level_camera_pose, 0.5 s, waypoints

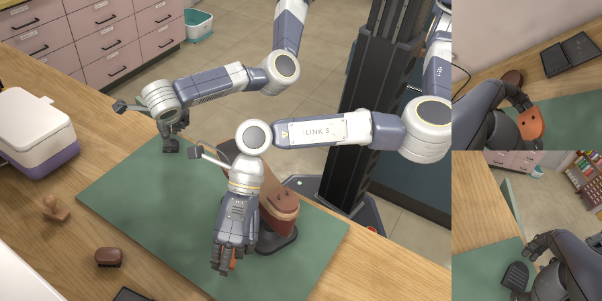R -149 676 761, 0 100 -1, 0 1 100, 54, tips 15 12 124, 23 81 126, 6 82 125, -10 40 66, -21 39 60. L -1 651 397, -6 100 -4, 22 5 97, 46, tips 15 -15 125, 24 -75 126, 7 -77 125, -10 -41 59, -22 -41 53. Base. Camera 718, 0 69 73, 100 0 0
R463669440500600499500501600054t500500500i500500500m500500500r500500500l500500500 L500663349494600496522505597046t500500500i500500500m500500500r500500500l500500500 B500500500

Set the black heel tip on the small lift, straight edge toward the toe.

Rl501500499 L502652350480597485569525568031t500494500i500504499m500503499r500500501
